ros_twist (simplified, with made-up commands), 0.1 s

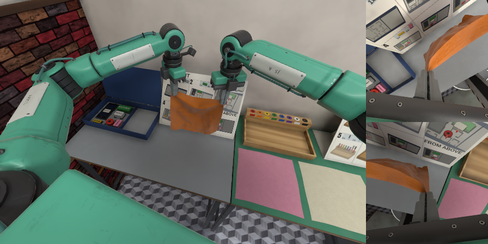R 630 82 275, 2 0 -100, 57 -82 1, 2. L 604 282 277, 0 0 -100, -61 -79 0, 2. Base. Head 24 46. Camera 131 34 659, 63 28 -73, 40 -92 0

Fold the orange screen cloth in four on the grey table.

right_twist: {linear: {x: -0.160, y: -0.024, z: -0.122}, angular: {x: 0.00, y: 0.00, z: 0.00}}
right_gripper: {position: 0.000}
left_twist: {linear: {x: -0.162, y: -0.021, z: -0.115}, angular: {x: 0.00, y: -0.01, z: -0.08}}
left_gripper: {position: 0.000}
cmd_vel: {linear: {x: 0.000, y: 0.000}, angular: {z: 0.00}}
head: {pan: 0.00, tilt: 0.00}
